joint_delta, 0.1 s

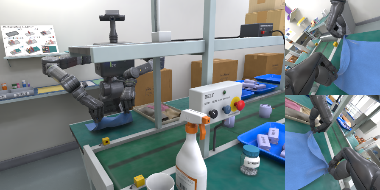R joints 87 58 -96 70 121 -47 -51, 585 -356 87, 4 4 -100, 67 74 5, 0, tips 15 35 123, 23 45 124, 6 42 123, -10 43 56, -22 41 51. L joints 84 -5 -93 64 57 -50 38, 556 -188 84, 4 -3 -100, -75 66 -5, 0, tips 15 -31 124, 22 -43 123, 4 -42 123, -10 -43 56, -22 -42 51. Torso joints 245. Base. Camera 1482 -620 461, -83 49 -27, 51 86 -5

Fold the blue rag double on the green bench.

R503530496550484511522500t502513495i498494497m499497498r500500500l500500500 L499505499518490495515500t501486496i499503498m501503498r500500500l500500500 B500500500
